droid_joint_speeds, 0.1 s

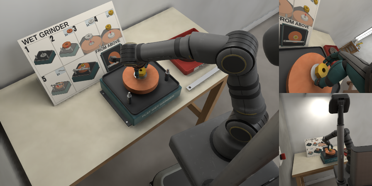R joints -30 19 11 101 -44 69 111, 443 185 150, -1 0 -100, 64 -77 0, 50, tips 13 8 105, 20 70 105, 6 70 105. Torso joints 504. Base. Camera -126 464 881, 52 -25 -81, -42 -91 2

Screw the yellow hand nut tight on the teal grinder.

[0.39, -0.60, 0.01, 0.76, -0.02, -1.59, -1.77, 0.38, 0.000, 0.000, 0.000, 0.000, 0.000, 0.000, 0.000, 0.000, 0.000, 0.000, 0.000, 0.000, 0.00]
